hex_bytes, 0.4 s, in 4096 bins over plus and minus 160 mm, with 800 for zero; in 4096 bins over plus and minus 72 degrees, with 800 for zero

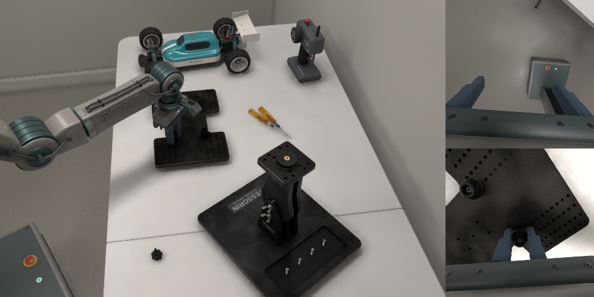R -153 913 908, 0 100 -1, -46 -1 -89, 22. L -690 506 1224, 0 100 0, 58 0 -81, 110. Camera 1691, -1 73 68, 100 1 0

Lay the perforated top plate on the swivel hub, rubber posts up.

96F7F25097F580D7B8FFF801801800800800800000
